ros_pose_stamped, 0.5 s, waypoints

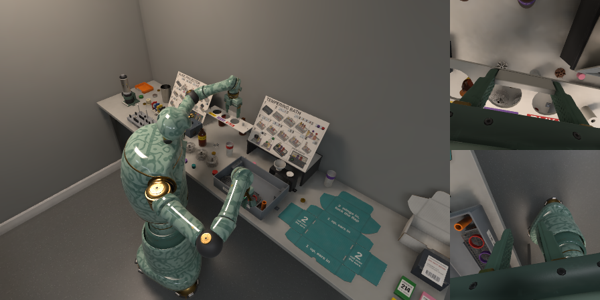R 429 -217 1011, 1 0 -100, -74 -67 -1, 38. L 420 490 1063, 0 1 -100, 71 -70 0, 79. Base. Camera 342 -961 2008, 2 76 -65, 100 -2 0
right_pose: {position: {x: 0.4291, y: -0.2174, z: 1.0113}, orientation: {x: -0.914, y: 0.406, z: -0.005, w: 0.004}}
right_gripper: {position: 0.0376}
left_pose: {position: {x: 0.4198, y: 0.4898, z: 1.0631}, orientation: {x: -0.923, y: -0.384, z: -0.003, w: 0.003}}
left_gripper: {position: 0.0792}
base: {forward: 0.0000, left: 0.0000, turn_left: 0.000}

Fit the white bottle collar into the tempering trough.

right_pose: {position: {x: 0.3991, y: -0.2496, z: 1.0320}, orientation: {x: -0.911, y: 0.413, z: 0.000, w: 0.003}}
left_pose: {position: {x: 0.4447, y: 0.3564, z: 1.0199}, orientation: {x: -0.923, y: -0.384, z: 0.001, w: -0.001}}
left_gripper: {position: 0.0691}
base: {forward: 0.0003, left: -0.0001, turn_left: 0.000}
